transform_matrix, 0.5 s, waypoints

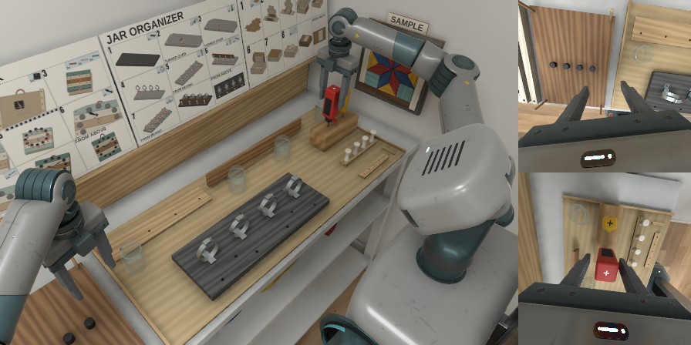R 631 -536 190, 0 -1 -100, -100 1 0, 68. L 564 354 185, 0 0 -100, 26 -97 0, 77. Base. Camera 13 413 887, 52 -51 -68, -70 -71 0
right matrix: -0.010 -1.000 0.005 0.631 -1.000 0.010 -0.010 -0.536 0.010 -0.005 -1.000 0.190; gripper: 0.068
left matrix: 0.966 0.258 0.003 0.564 0.258 -0.966 0.001 0.354 0.003 0.000 -1.000 0.185; gripper: 0.077
base: 0.000 0.000 0.000

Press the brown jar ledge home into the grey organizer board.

right matrix: -0.010 -1.000 0.006 0.658 -1.000 0.010 -0.007 -0.478 0.007 -0.006 -1.000 0.267; gripper: 0.028
left matrix: 0.966 0.258 0.003 0.564 0.258 -0.966 0.000 0.355 0.003 0.001 -1.000 0.185
